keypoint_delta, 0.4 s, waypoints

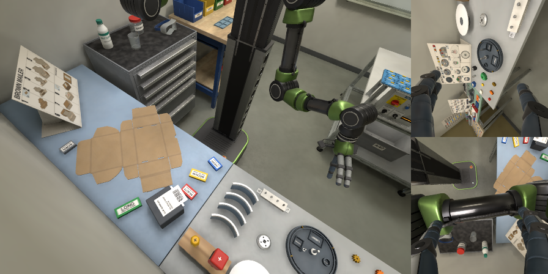R -95 169 885, 0 100 0, -56 0 -83, 126, tips 0 -75 146, 12 74 147, -12 74 147. L 522 621 267, -16 60 -78, 38 77 51, 126, tips 0 75 145, 12 -74 147, -12 -74 147. Base. Camera 1711, 5 82 57, 100 -7 0

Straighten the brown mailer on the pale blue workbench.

R504499499500500500500500500 L503501499500500501501499501i500500500m500500500 B527405484
